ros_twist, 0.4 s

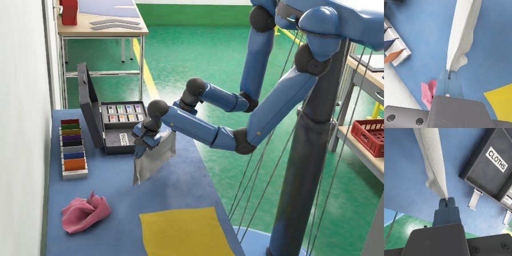R 420 -148 167, 24 -25 -94, 67 -66 35, 2. L 594 28 166, 24 -24 -94, -67 66 -34, 2. Base. Camera 792 1426 1102, -23 -83 -50, -97 23 8

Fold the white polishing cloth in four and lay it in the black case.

right_twist: {linear: {x: 0.002, y: 0.002, z: -0.001}, angular: {x: 0.00, y: 0.00, z: -0.11}}
right_gripper: {position: 0.003}
left_twist: {linear: {x: 0.023, y: -0.019, z: 0.000}, angular: {x: 0.01, y: 0.00, z: -0.12}}
left_gripper: {position: 0.003}
cmd_vel: {linear: {x: 0.000, y: 0.000}, angular: {z: 0.000}}
